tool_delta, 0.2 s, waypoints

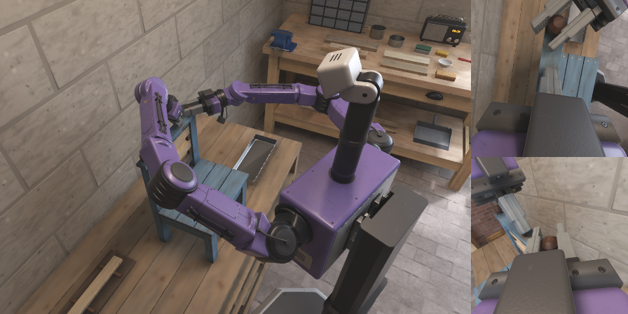R -182 744 1021, -90 5 -42, -43 0 91, 26. L -198 745 954, 21 86 46, 91 1 -42, 0. Base. Camera 1196, 0 69 72, 100 0 0

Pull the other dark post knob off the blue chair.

R506501501500500500475 L495499511500499500500 B500500500
